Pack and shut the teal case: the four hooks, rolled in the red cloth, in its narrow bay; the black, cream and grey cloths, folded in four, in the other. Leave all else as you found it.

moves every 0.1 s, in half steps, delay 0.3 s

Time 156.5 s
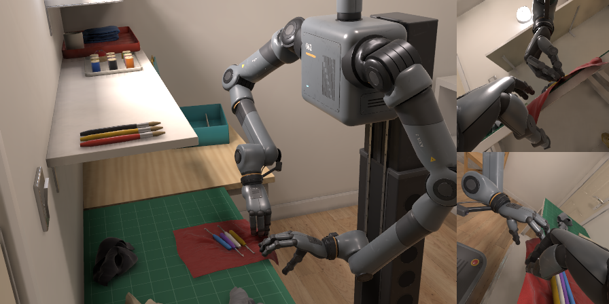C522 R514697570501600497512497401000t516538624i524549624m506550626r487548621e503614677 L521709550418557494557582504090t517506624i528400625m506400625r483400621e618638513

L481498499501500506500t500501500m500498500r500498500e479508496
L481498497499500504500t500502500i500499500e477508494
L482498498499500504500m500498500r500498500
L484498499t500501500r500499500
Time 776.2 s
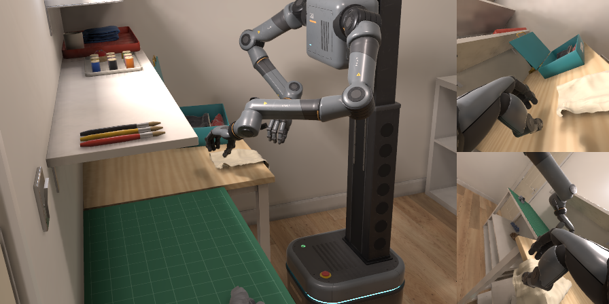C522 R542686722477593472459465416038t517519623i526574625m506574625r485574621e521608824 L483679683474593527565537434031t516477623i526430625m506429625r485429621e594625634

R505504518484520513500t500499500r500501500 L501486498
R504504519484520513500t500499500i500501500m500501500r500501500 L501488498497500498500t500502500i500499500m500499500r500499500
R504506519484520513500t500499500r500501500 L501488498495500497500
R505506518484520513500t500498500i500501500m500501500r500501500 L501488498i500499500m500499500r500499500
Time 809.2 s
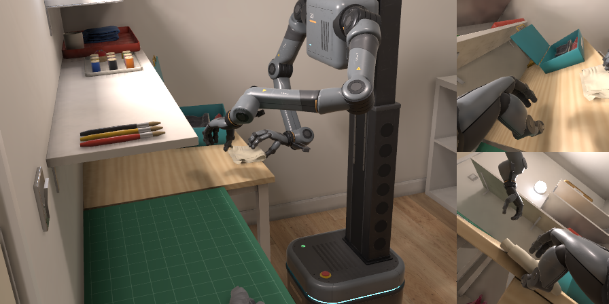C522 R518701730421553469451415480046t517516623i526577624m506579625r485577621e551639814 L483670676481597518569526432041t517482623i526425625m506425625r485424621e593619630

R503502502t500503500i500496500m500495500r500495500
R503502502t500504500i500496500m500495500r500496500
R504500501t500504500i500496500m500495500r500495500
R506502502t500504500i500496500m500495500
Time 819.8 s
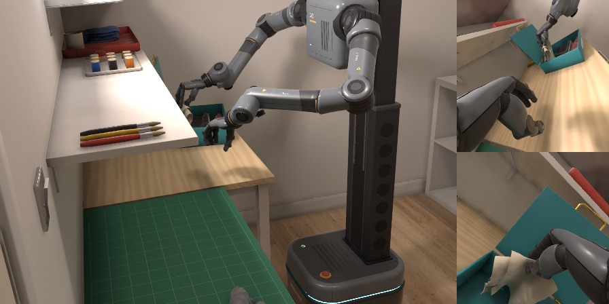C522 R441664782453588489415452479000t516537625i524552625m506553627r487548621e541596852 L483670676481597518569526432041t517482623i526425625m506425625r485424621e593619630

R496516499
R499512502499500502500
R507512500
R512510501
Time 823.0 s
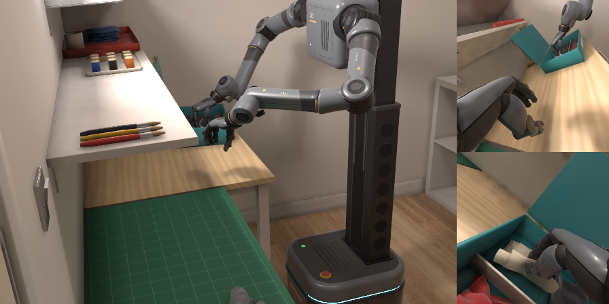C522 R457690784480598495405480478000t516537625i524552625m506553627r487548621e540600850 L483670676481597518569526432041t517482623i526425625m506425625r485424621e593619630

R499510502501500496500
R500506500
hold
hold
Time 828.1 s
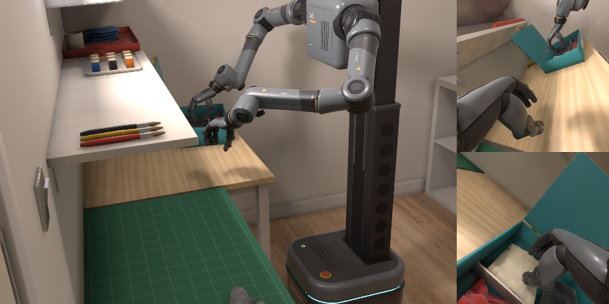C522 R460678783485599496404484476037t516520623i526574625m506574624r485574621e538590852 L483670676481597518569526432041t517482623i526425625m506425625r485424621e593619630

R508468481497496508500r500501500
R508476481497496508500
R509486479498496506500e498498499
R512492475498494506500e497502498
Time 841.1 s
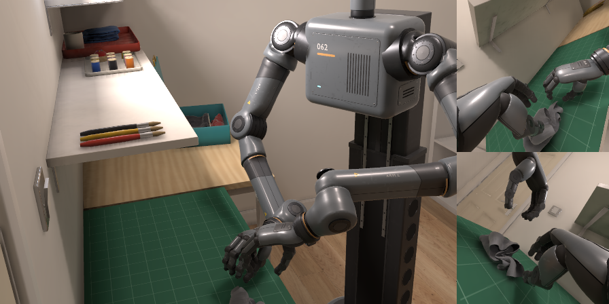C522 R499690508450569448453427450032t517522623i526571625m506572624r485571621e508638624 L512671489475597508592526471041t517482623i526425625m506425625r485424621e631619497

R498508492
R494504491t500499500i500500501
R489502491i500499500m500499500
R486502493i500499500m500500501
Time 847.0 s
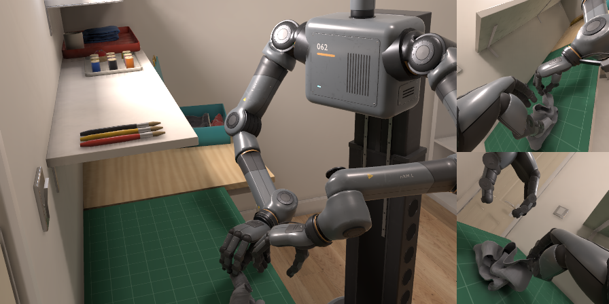C522 R496680502457574449452433443000t516544621i524556624m506555623r487551621e504635623 L519668483476597511588526460041t517482623i526425625m506425625r485424621e633615495

R502458501509488497500 L512492493502508501500
R501458503511486495500 L511492491501508503500
R501454506509486494500 L510494492502508504500
R503452507509484494500 L510492492503508502500
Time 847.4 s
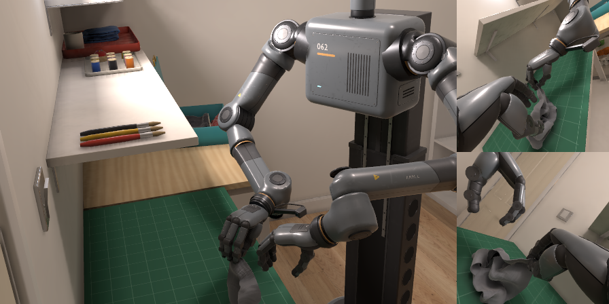C522 R496671502463579450455438436000t516544621i524556624m506555623r487551621e499632626 L521666481476596513585527454041t517482623i526425625m506425625r485424621e633615495

R503452507511484495500e462464510 L510492492502508501500
R503452507511482495500 L509492494501508503500
R503450507512482493500 L509492494502508501500
R502450508513482494500 L509494494502508501500
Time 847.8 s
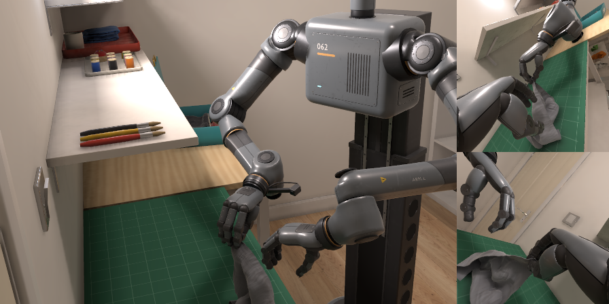C522 R497661503472584453460445427000t516544621i524556624m506555623r487551621e493627630 L523664480475596516581530449041t517482623i526425625m506425625r485424621e633614494

R503452509513482494500 L506494494502508504500
R503452509512482493500e463444504 L506494494502506504500
R503452507512482493500e464440503 L505492496502506501500
R504454508511484495500e468438500 L505492496502506501500
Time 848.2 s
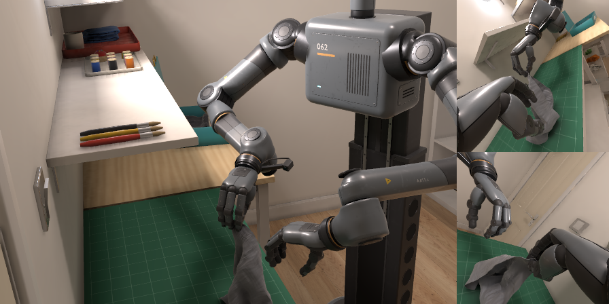C522 R498650505482589457470454417000t516544621i524555624m506555623r487551621e484617631 L525663479474595518577532445041t517482623i526425625m506425625r485424621e632614494

R503456509511484495500e472440503 L502494497502506501500
R503458509511484495500e476442503 L501496498502506501500
R503458509509482497500 L500494500502506501500
R505460511508482498500 L502494501501504503500
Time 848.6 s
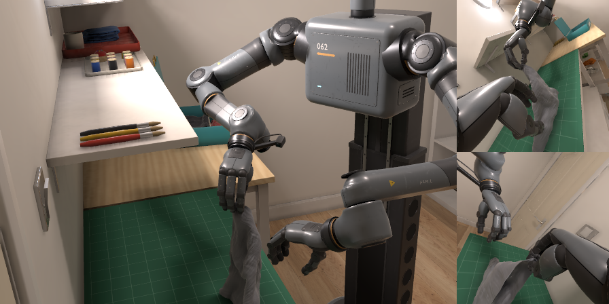C522 R500640508490592463479462410000t516544621i524555624m506555623r487551621e477605632 L526661478474594521574534442041t517482623i526425625m506425625r485424621e631613494

R505460511506480499500 L502496501501504503500
R507458512504480501500 L500496500503504502500
R507456512507478500500 L500494500503504502500
R506458513507478500500 L500494500503506502500
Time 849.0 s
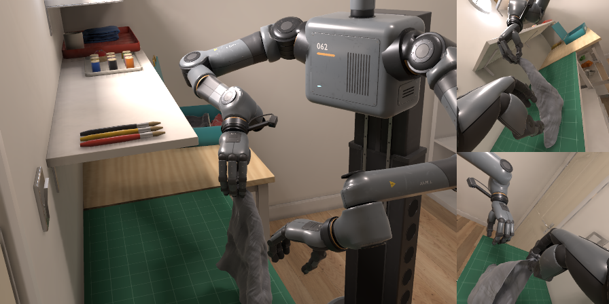C522 R501631510497595468492468406000t516544621i524555624m506555623r487551621e472592633 L526660478473594523571535439041t517482623i526425625m506425625r485424621e630613493

R507458514506478499500 L500496500
R508458513507478500500e497434505 L499496502501504503500
R508458513507480500500e499434504 L499494502501504503500
R508462513507480500500e502442504 L500494500503504502500e495498497
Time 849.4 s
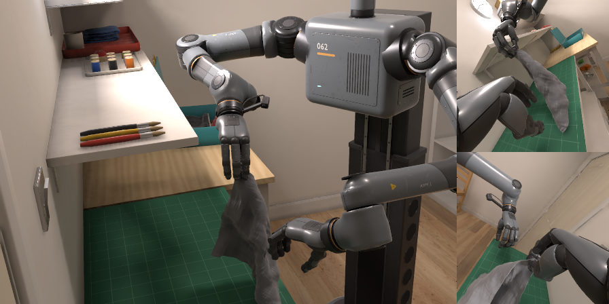C522 R503622513501596472508472404000t516544621i524555624m506555623r487551621e470580635 L526659478472592526568538437041t517482623i526425625m506425625r485424621e629613493

R507464514507480500500 L502496501503504502500
R508464513506482499500 L500496500502504501500
R508470513506482499500 L499498504502504501500
R507470512506484499500
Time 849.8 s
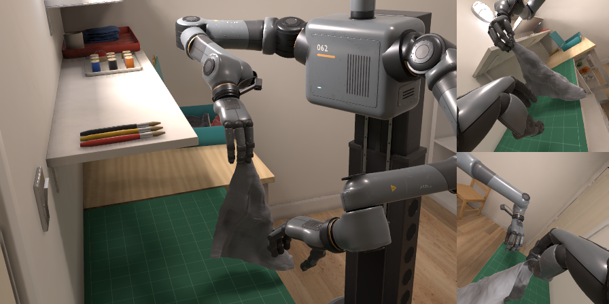C522 R505613516504597477524477406000t515544621i524555624m506555623r487551621e470566636 L526657478471592528565540436041t517482623i526425625m506425625r485424621e628614493

R507474512504486501500 L499498502502502501500
R508478510504486501500 L500498500
R504482508503490499500 L500498500500502500500
R504486505503492499500 L500498500
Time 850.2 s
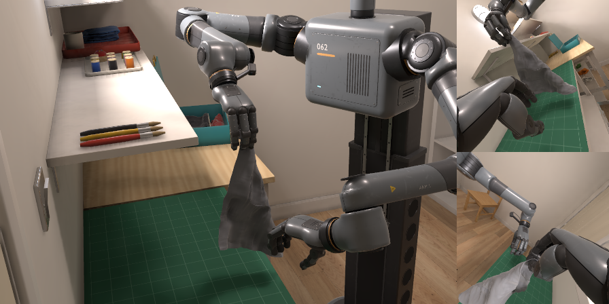C522 R506607519506598481535480408000t515544621i524555624m506555624r487551621e470560637 L526657478471591530564541435041t517482623i526425625m506425625r485424621e627613493

R502492504
hold
hold
hold
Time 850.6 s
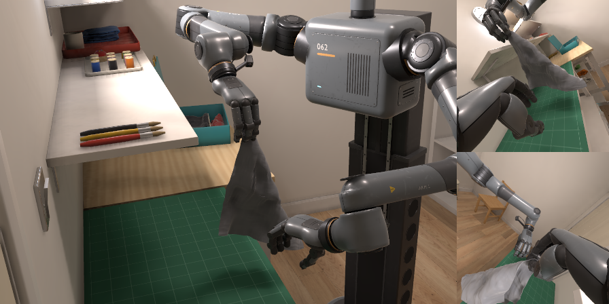C522 R507603521507598484542482411000t515544621i524555624m506555624r487551621e471558637 L526657479472591531563542434041t517482623i526425625m506425625r485424621e626613493

hold
hold
hold
hold
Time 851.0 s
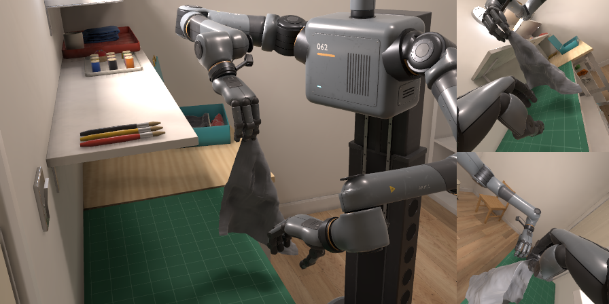C522 R507603521507598484542483411000t515544621i524555624m506555624r487551621e471558637 L526657478472591530563542434041t517482623i526425625m506425625r485424621e626613493

hold
hold
hold
hold
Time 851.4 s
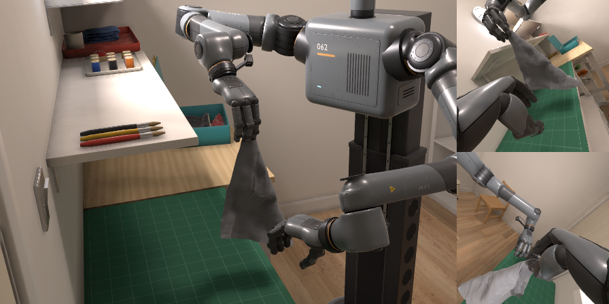C522 R507603521507598484542483411000t515544621i524555624m506555624r487551621e471558637 L526657478472591530563542434041t517482623i526425625m506425625r485424621e626613493

hold
hold
hold
hold
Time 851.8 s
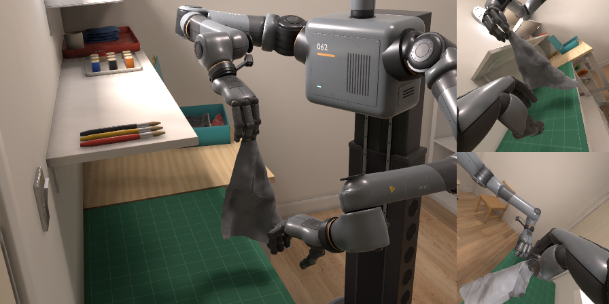C522 R507603521507598484542483411000t515544621i524555624m506555624r487551621e471558637 L526657478472591530563542434041t517482623i526425625m506425625r485424621e626613493

hold
hold
hold
hold
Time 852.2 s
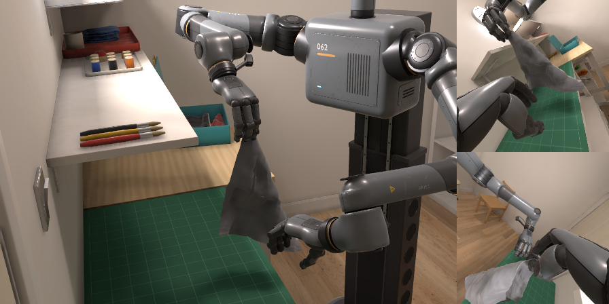C522 R507603521507598484542483411000t515544621i524555624m506555624r487551621e471558637 L526657478472591530563542434041t517482623i526425625m506425625r485424621e626613493

hold
hold
hold
hold
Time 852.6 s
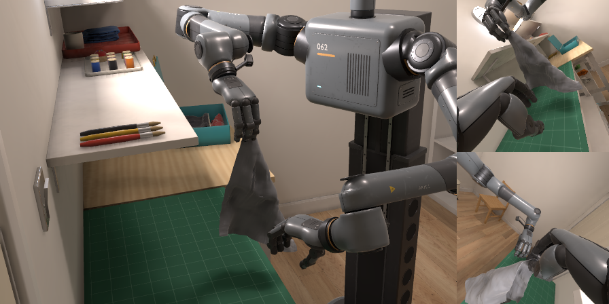C522 R507603521507598484542483411000t515544621i524555624m506555624r487551621e471558637 L526657478472591530563542434041t517482623i526425625m506425625r485424621e626613493

hold
hold
hold
hold
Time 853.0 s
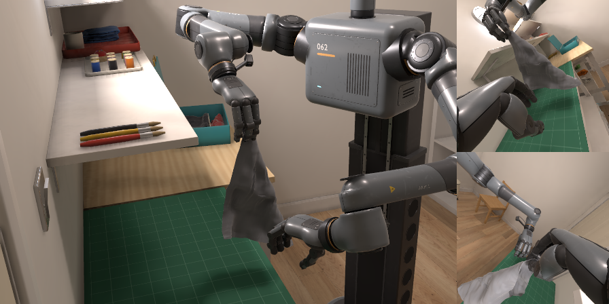C522 R507603521507598484542483411000t515544621i524555624m506555624r487551621e471558637 L526657478472591530563542434041t517482623i526425625m506425625r485424621e626613493

hold
hold
hold
hold
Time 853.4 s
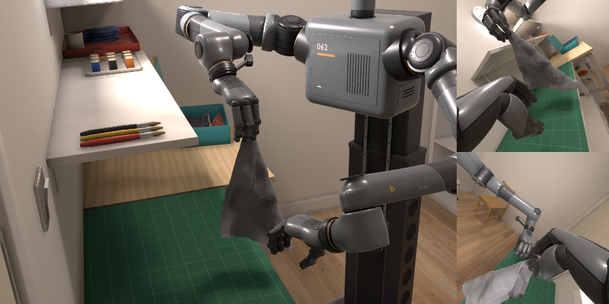C522 R507603521507598484542483411000t515544621i524555624m506555624r487551621e471558637 L526657478472591530563542434041t517482623i526425625m506425625r485424621e626613493

hold
hold
hold
R503500502500494500500 L500498500503498499500
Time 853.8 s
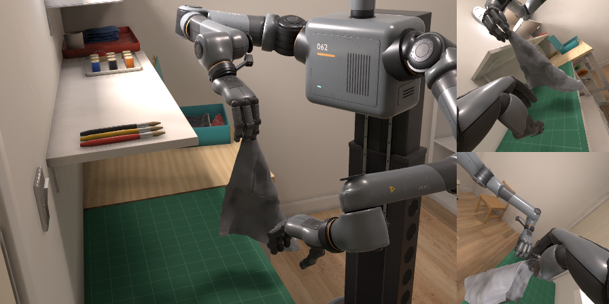C522 R507603521507598484542483411000t515544621i524555624m506555624r487551621e471558637 L526657478472591530563542434041t517482623i526425625m506425625r485424621e626613493

R505500503501490498500 L498498499505496496500
R507498504501488498500 L498500499506496492500
R510498507498484499500e501498496 L496498499505496489500
R512500508498480499500 L494498498509494487500
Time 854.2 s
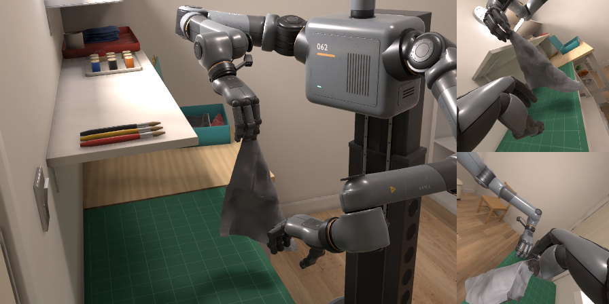C522 R508604521508599485544483412000t515544621i524555624m506555624r487551621e471558636 L526657478472591531564542436041t517482623i526425625m506425625r485424621e626613493

R513498509498478499500 L495498497510492485500
R516500508499476497500 L497498498510490485500
R515500510501476498500 L497496498510490485500
R515498510500474500500 L496496495511490483500
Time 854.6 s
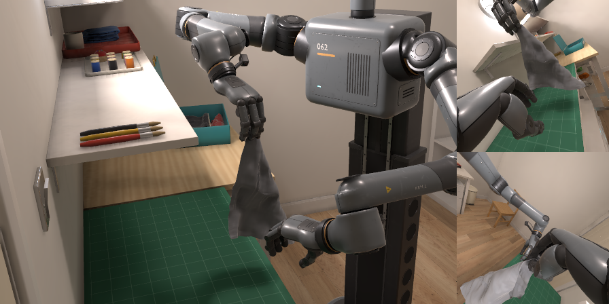C522 R510603523510598485555482419000t515545621i524555624m506555624r487551621e471559636 L525656478478591536570540441041t517482623i526425625m506425625r485424621e624612492

R516500508498472499500 L493496496512490482500
R515500510499472497500 L494498498512490482500
R517498511499472497500 L493498496512490482500
R517500511499472497500 L493498496512490482500
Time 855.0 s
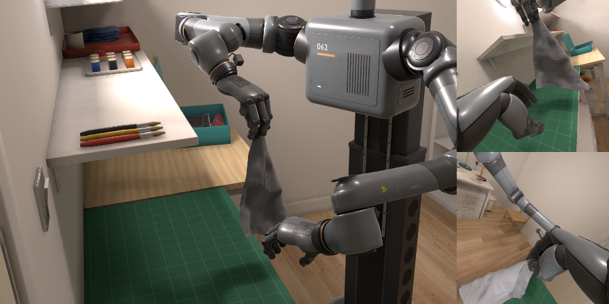C522 R513603525513598487570482431000t515545621i524554624m506555624r487551621e470562633 L525656478487590542579535450041t517482623i526425625m506425625r485424621e622611491

R518500509500472500500 L495498497511490483500
R516500508500472500500i499488495e501506477 L497498498511490483500
R515500510499474497500e501506477 L495496497511490483500
R515500510499476497500 L495498497510490485500
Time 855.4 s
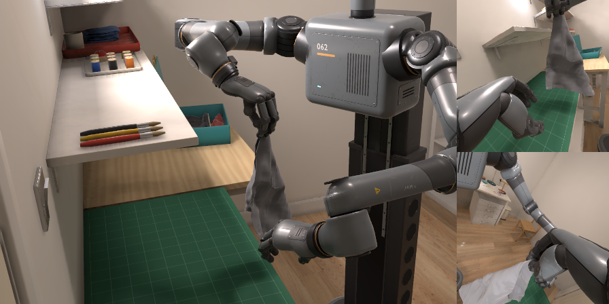C522 R517603527517598490583480447000t514545620i524554624m506556624r487551621e470566630 L523655477495586550587528459041t517482623i526425625m506425625r485424621e618610490

R513500509498478499500 L497500498510492485500
R510498507500480500500 L497498498509494487500
R510498507501484498500 L497498498507494490500
R509500504500486500500 L497500498506494492500
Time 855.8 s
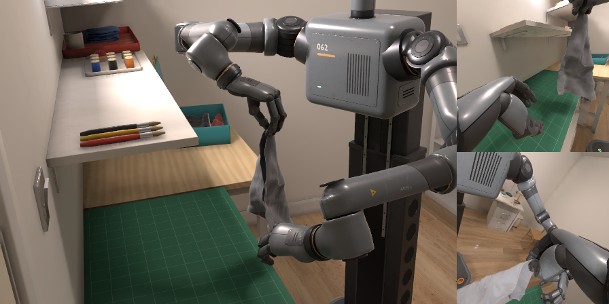C522 R520604529519598493591479465000t514545620i524554624m506556624r487551621e470568625 L523655477502582557593520468041t517482623i526425625m506425625r485424621e615609489

R507500504500490500500 L498498499504496493500
R503500502500494500500
R502500501
L500500500
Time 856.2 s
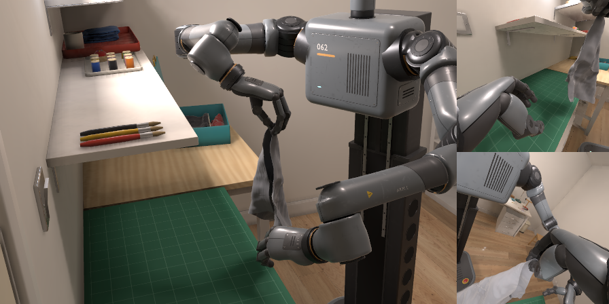C522 R522604530520598495595479476000t514545620i524553624m506556624r487551621e470570622 L522654476505578562595515473041t517482623i526425625m506425625r485424621e613608489

hold
hold
hold
hold
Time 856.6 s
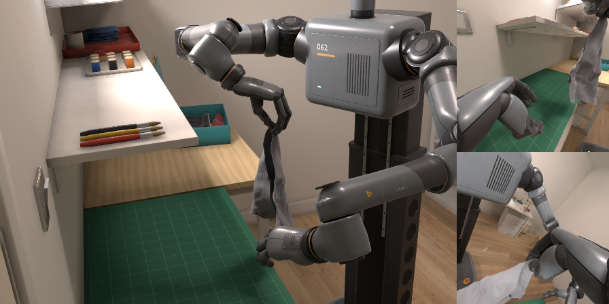C522 R522604531520598495595479478000t514545620i524553624m506556624r487551621e470570621 L522654476506578562595514474041t517482623i526425625m506425625r485424621e612608489

hold
hold
hold
hold
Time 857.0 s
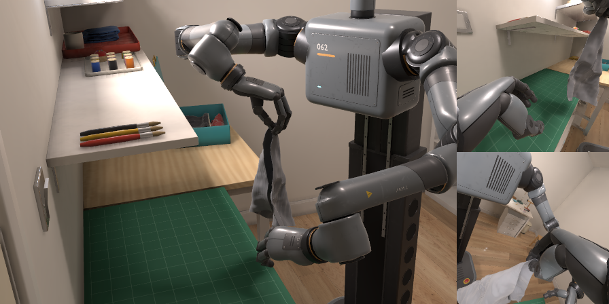C522 R522604531520598495595479477000t514545620i524553624m506556624r487551621e470570621 L522654476506578562595514474041t517482623i526425625m506425625r485424621e612608489

hold
hold
hold
hold
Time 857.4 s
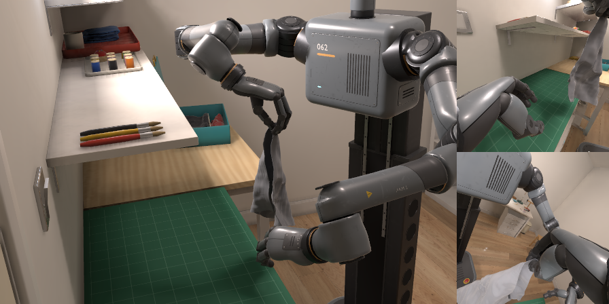C522 R522604531520598495595479477000t514545620i524553624m506556624r487551621e470570621 L522654476506578562595514474041t517482623i526425625m506425625r485424621e612608489

hold
hold
hold
hold
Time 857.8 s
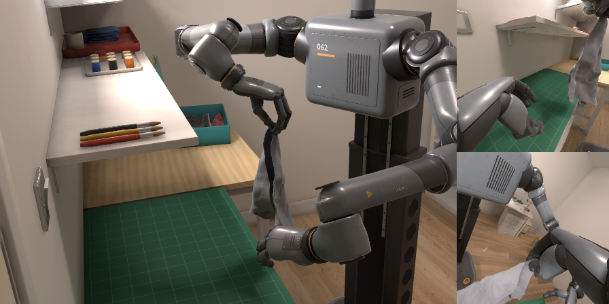C522 R522604531520598495595479477000t514545620i524553624m506556624r487551621e470570621 L522654476506578562595514474041t517482623i526425625m506425625r485424621e612608489

hold
hold
hold
B499500505
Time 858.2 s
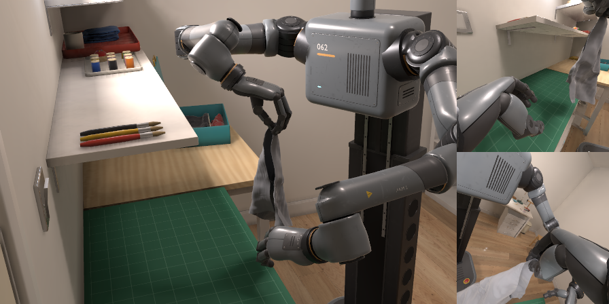C522 R522604531520598495595479477000t514545620i524553624m506556624r487551621e470570621 L522654476506578562595514474041t517482623i526425625m506425625r485424621e612608489

B496500515
B493500529
L506498499 B491500541
B489499550
R506498499 L506500499500498500500 B487499558
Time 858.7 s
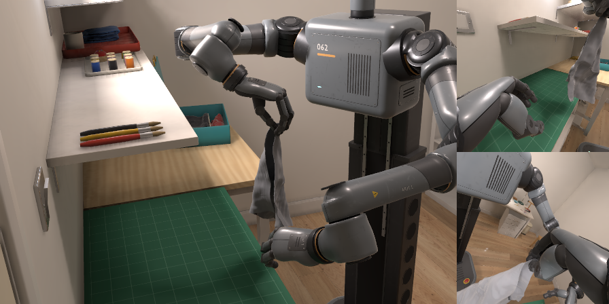C522 R525604529520598496596479480000t514545620i524553624m506556624r487551621e471570620 L526654475504578562596514476041t517482623i526425625m506425625r485424621e615608490

B485499564
R502500501 L502498501 B483499569
B482499574
B482499577
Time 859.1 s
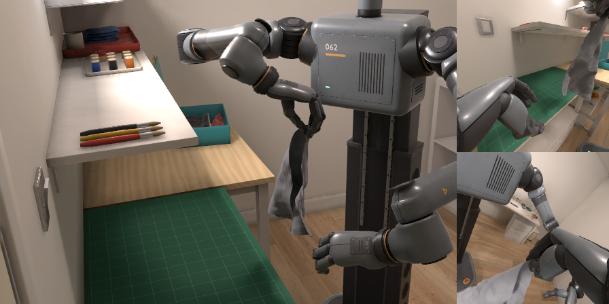C522 R543604523521598499598479496000t514545620i524553624m506556624r487551621e474570605 L553654469494578562599514493041t517482623i526425625m506425625r485424621e635608497

B482499578
Rm500493497 B482499577
B482499573
B483499568
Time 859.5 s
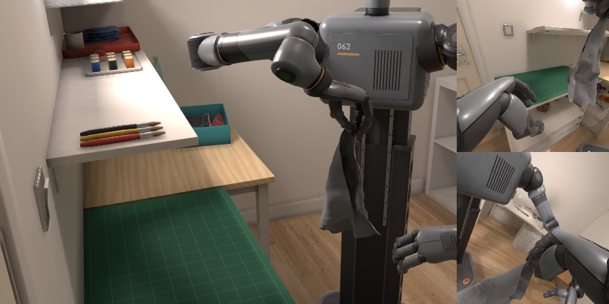C522 R569604519520598504596479518000t514545620i524553624m506556624r487551621e483570584 L591654469480578559598514515041t517482623i526425625m506425625r485424621e664608515

B485499562
B488499554
B490499544
L497502498 B492499532
